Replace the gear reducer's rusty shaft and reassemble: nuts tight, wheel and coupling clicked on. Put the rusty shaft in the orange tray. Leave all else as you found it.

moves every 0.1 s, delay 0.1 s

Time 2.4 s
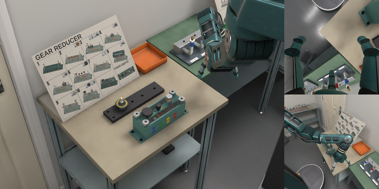C545 R570776564500600500415500553148t500416653i573542653m427542653e558715507

hold
Rt500506500i495497500m505497500
R499500500t500512500i490494500m510494500
Rt500511500i490494500m510494500
Rt500509500i491495500m509495500
Rt500506500i491495500m509495500
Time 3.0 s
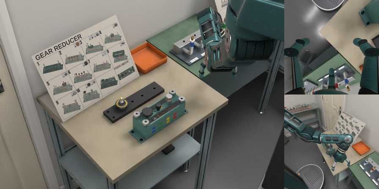C545 R570776564500600500415500553125t500429653i561535653m439535653e558715507

Rt500505500i491495500m509495500
Rt500505500i491495500m509495500
Rt500507500i491495500m509495500
R497500500500498500500t500508500i490494500m510494500
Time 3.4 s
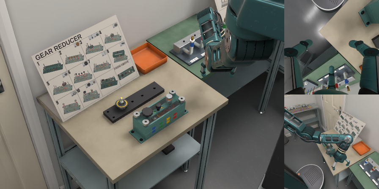C545 R570776564500600500415500553104t500436653i550529653m450529653e558715507

R489499500500495501500t500508500i490494500m510494500
R477498500500490503500t500508500i490494500m510494500
R464498498501484504500t500508500i490494500m510494500
R452496495501478504500t500508500i489494500m511494500
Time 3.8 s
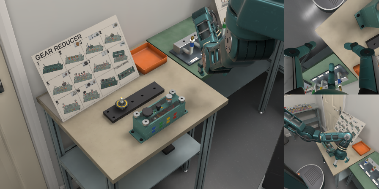C545 R560775563496600500408496539078t500447653i538522653m462522653e554716505

R443494490500472505500t500509500i489494500m511494500
R436493483500467506500t500512500i490494500m510494500
R431491475501463506500t500512500i495497500m505497500
R431489467501459505500t500513499i496498499m504498499
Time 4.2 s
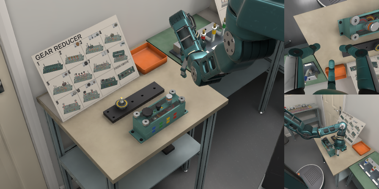C545 R533772556489599497401489491052t500460653i527516653m473516653e544722495

R434487459500457503500t500503499i495497499m505497499
R439485452501456502500t500512496i482490493m518490493
R446484447502455502500t500504500i500500501m500500501
R455484444502455501500i505503501m496503501
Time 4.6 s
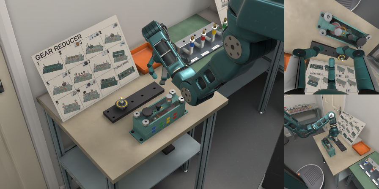C545 R506766535490599492429488431028t500471651i516510650m483510650e537728479

R465483445503457500500t500499502i509505503
R474483448503461499500
R482484453504465499500
R488486459504468499500
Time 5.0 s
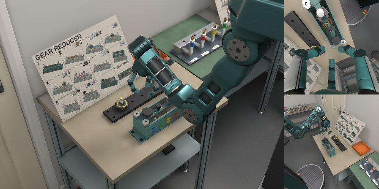C545 R494758512497600494481494402042t500470652i525514653m475514652e539733465

R492487466504473499500
R495489474503480499500
R498493482502486499500
R500497490501492500500
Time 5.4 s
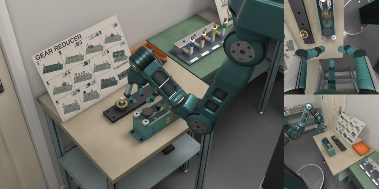C545 R492753500500600500514500401042t500470652i525514653m475514652e542734459

R500498497500497500500
R500499500
hold
hold
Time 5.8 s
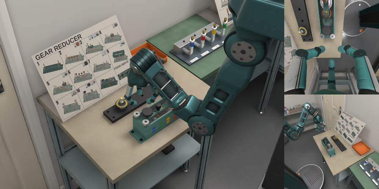C545 R492753499500600500516500401042t500470652i525514653m475514652e542734458

hold
B501500493
B502500479
B504500463
B506500450
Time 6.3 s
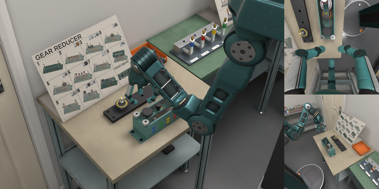C545 R494753502500600500512500401042t500470652i525514653m475514652e543734461

R500501502 B507500440
B508500432
R501500501 B508499429
B508499430
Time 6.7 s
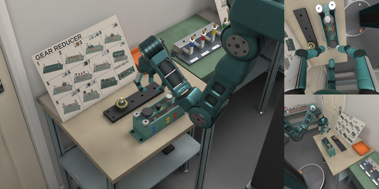C545 R505753519500600500493500400042t500470652i525514653m475514652e545734469

B507500436
B506500445
B505500456
R499500499 B504500469
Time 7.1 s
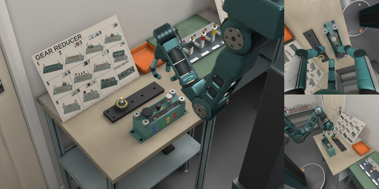C545 R517753532500600500477500403042t500470652i525514653m475514652e548734475

B502500485
R499500499
hold
hold
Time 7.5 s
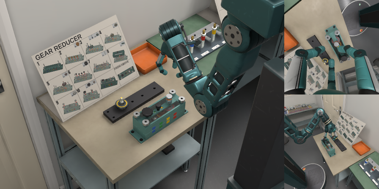C545 R522753536500600500471500404042t500470652i525514653m475514652e549734477

hold
R500500500
hold
hold
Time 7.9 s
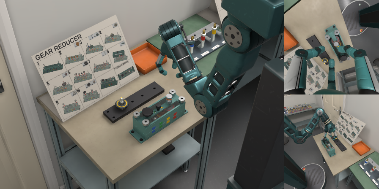C545 R522753536500600500471500404042t500470652i525514653m475514652e549734477

R500506500
R501512500
R501518500
R501522500
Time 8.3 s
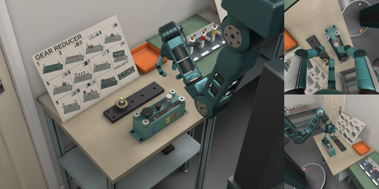C545 R522757536500600500471500404042t500470652i525514653m475514652e551735475

R501522501
R501521501
R500516500
R500510500
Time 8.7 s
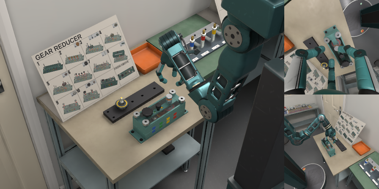C545 R522766536500600499471500404042t500470652i525514653m475514652e554736472

R500505500
hold
hold
hold
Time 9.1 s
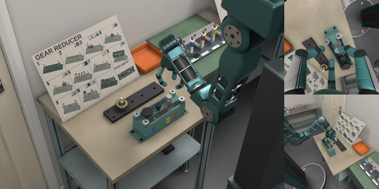C545 R522768536500600500471500404042t500470652i525514653m475514652e554736471

hold
R498502496t500501500i499500500
R496507490
R494516485
R492524484500501500500
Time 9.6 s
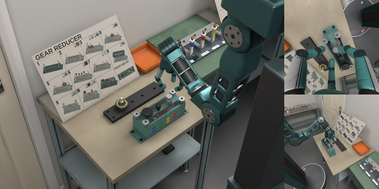C545 R521772532500600500471500404041t500471652i525514653m475514652e556736468

R495525489
R498522495t500503500i497499500m502499500
R499515499500500501500t500508500i493496500m507496500
R500509500t500512500i489494500m510494500
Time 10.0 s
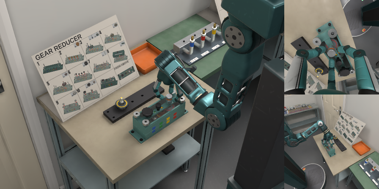C545 R519781529500600500470500405035t500475652i522513653m477513652e558737465

R500504500t500510500i494496500m510494500
R500501500t500507497i491495496m508495496
Rt500515492i480489488m518490489
Rt500518490i477487485m521488486
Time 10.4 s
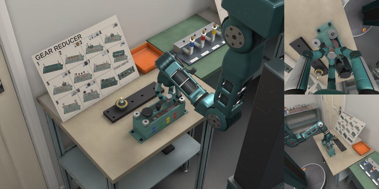C545 R519782529500600500470500405019t500482652i516509652m485509651e558737465

hold
hold
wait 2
R500498500
hold
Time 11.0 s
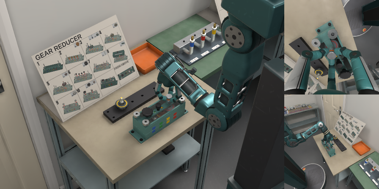C545 R519782529500600500470500405018t500483652i515509652m485509651e558737465

hold
hold
R500492500
R500485500
R500479500t500518490i477486485m521488486
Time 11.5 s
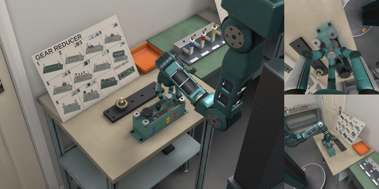C545 R519781529500600500470500405018t500483652i515509652m485509651e558737465

R500480501500499500500t500520489i474485483m524486484
R503490507t500516491i479487486m519489488
R505497517500499500500
R507500529500498500500
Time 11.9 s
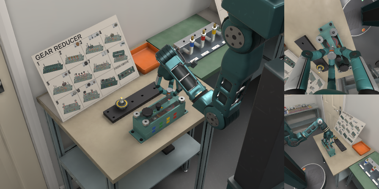C545 R520774532499600500471500404018t500483651i515509651m485509651e556736468

R510501539500498500500i479487487
R512500545500498500500t500518491i478486486m521488487
R513502548500498500500t500520489i475485482m524486484
R513510548501498500500t500522487i472483479m526485481
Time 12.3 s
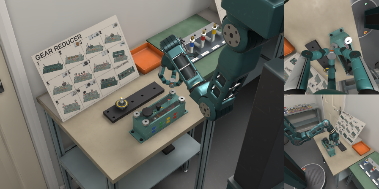C545 R524774549499600499474499403017t500483651i515509652m485509651e551734480

R513520547501497500500t500523486i471482478m528484480
R511529541i471482478
R508535532501498500500i471482478m527484480
R505538520
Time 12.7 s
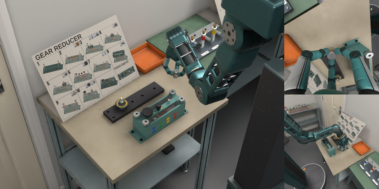C545 R529784569499600499477499403017t500484651i515508651m485508651e550730492

R502537510502499500500
R500531503502499500500
R499525499501499500500
R500517499
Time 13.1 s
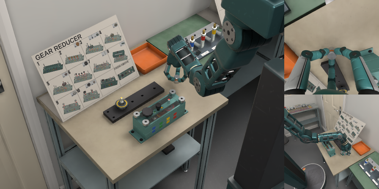C545 R530798573499600500479500402017t500484651i515508651m485508651e549729495

R500511499t500518491i477486485m521487486
R500505500t500506497i492495496m508495496
Rt500499500i501500500m499500500
Rt500499500
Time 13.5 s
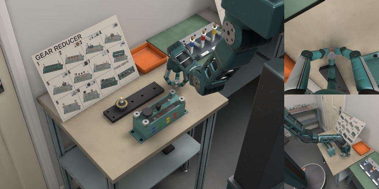C545 R530803573499600500480500402019t500483651i515509652m485509651e549728496

Rt500499500i501501500m499501500
Rt500498500i501501500m499501500
Rt500494500i505503500m495503500
Rt500492500i507504500m493504500
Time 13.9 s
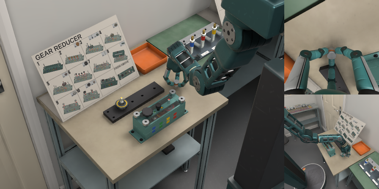C545 R530803573499600500480500402024t500480652i518510652m483510651e549729496

Rm494503501
Rt500496501
hold
hold
hold
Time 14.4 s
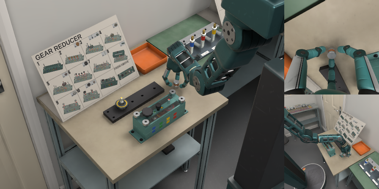C545 R530803573499600500480500402039t500472653i524514652m476514652e549729496

hold
R500501500
hold
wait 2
R500494500500499500500t500495500i505503500m495503500
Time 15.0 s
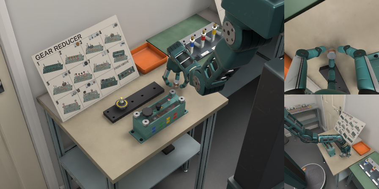C545 R530803573499600500480500402039t500472653i524514652m476514652e549729496

R500485499t500492500i507504500m492504500
R500474498500498500500
R498465497500497500500
R495460490500497500500
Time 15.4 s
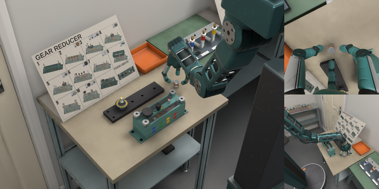C545 R530793572499600501483501402055t500464653i531518652m469518652e550730493

R490459481499496500500
R483464470499495500500
R479471462499495500500
R477483457499495500500
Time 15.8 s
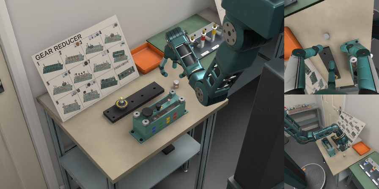C545 R525778562499600501488501401056t500464653i531518652m469518652e550732487

R477493457499495500500
R476499457499495500500
R476500457499495500500
R476501457499495500500
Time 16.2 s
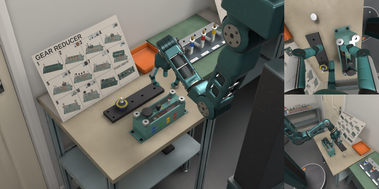C545 R513775541499600501497501400056t500464653i531518652m469518652e552736473

R477501457500495500500
R477501456499495500500
R477501457499495500500
R479502462499496500500
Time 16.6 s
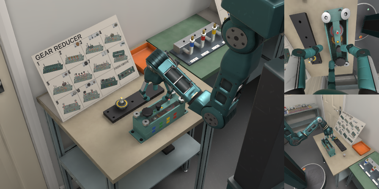C545 R503775522500600501505501400056t500464653i531518652m469518652e555736466

R482505468499496500500
R487512479499496500500
R493518488499497501500t500503500i498499500m502499500
R498515495499498501500t500509500i493496500m507496500
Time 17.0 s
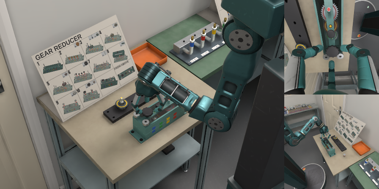C545 R498780511500600500510500401055t500464653i531518652m469518652e557737464

R500510498t500512500i490494500m510494500
R500505500500499500500t500502500i499499500m502499500
Rt500508497i491495496m510494496
Rt500517493i480488490m521488490
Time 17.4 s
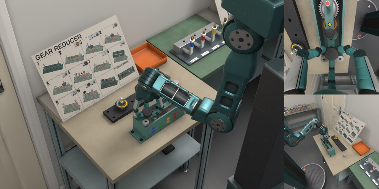C545 R498783511500600500512500401039t500472652i524514652m476514652e557737463

Rt500524488i471483483m529483483
Rt500525487i470483481m530483481
R500499500i471483482
Rt500524488
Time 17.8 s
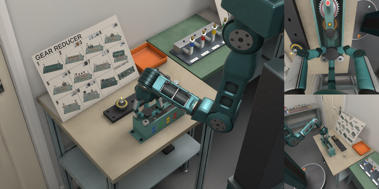C545 R498783511500600500512500401035t500475651i522513651m477513651e558737463

hold
hold
R499498500
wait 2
R500494500500501500500
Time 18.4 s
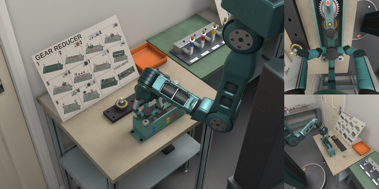C545 R498782511500600500512500401035t500475651i522513651m477513651e557737463

R500488500500502500500
R500481500500504500500
R502480501500506500500
R506486505500507500500
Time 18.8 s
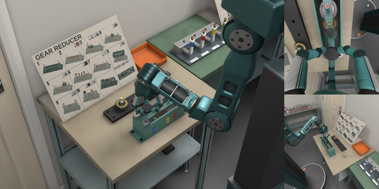C545 R498775511500600500506500400035t500475651i522513651m477513651e555737464

R510493510500507500500
R517498516500507500500
R525500523500507500500
R529500527500507500500
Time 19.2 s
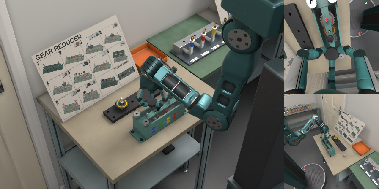C545 R505774518499600500495500400035t500475651i522513651m477513651e556737465

R531500529500507499500
R532500529500508499500
R532500530501508500500
R532500530501507500500
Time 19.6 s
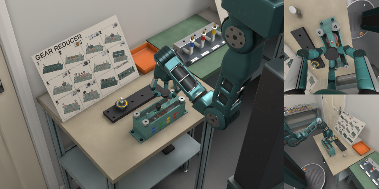C545 R519774531499600500483500401035t500475651i522513651m477513651e557737466

R532501530501507499500
R531508529500507499500
R532516529500508500500
R532524530501508500500
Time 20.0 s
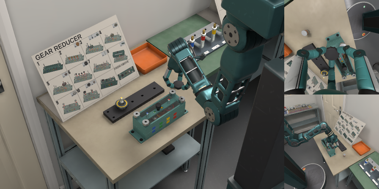C545 R533777545499600499472499404035t500475651i522513651m478513651e557736471

R531529530501507499500
R531533529501507499500
R531533529501507500500
R529532527501507500500
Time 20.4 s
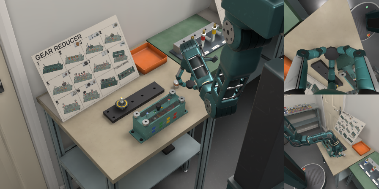C545 R545790556499600499463499407035t500475651i522513651m478513651e557735476

R525529524501508499500
R518525518501507499500
R511519511501506500500
R505513505501504500500
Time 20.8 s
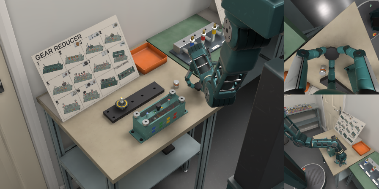C545 R555802566499600499453499412035t500475651i522513651m478513651e557733485

R501508502501503500500t500518492i477487488m523487488
Rt500506498i492495497m508495497
Rt500499500i501500500m499500500
Rt500499500
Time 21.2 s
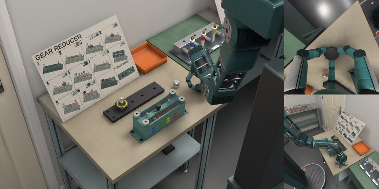C545 R555804567499600500450500413038t500473652i524514651m476514652e557733488

Rt500499500i501501500m499501500
Rt500498500i501501500m499501500
Rt500494500i505503500m495503500
Rt500491500i507504500m494504500
Rt500494501i506503501
Rm497502501
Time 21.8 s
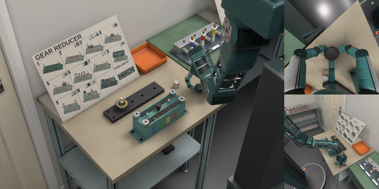C545 R555804567499600500450500413052t500465652i529517651m471517652e557733488

hold
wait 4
R500501500
hold
hold
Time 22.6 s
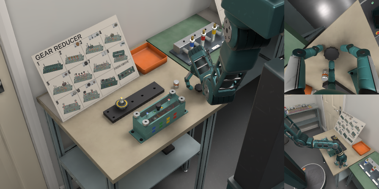C545 R555805567499600500450500413056t500464653i531518652m468518653e557733488

hold
R500492500500502500500t500506500i496497500m505497500
R500483499500505500500t500511500i491495500m510494500
R498471497500508500500t500505499i495497499m505497499
R496462494500510499500t500515495i482490493m518490493
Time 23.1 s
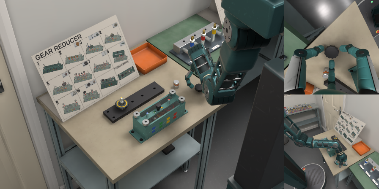C545 R555801567499600501447500415046t500470653i528516652m473516653e557733487

R490459485499512499500t500503500i498499500m503498500
R483463474499512500500i499500502
R476475465499512500500t500505498i493496498m507496497
R471487459499512500500t500499500i501501501m498501501
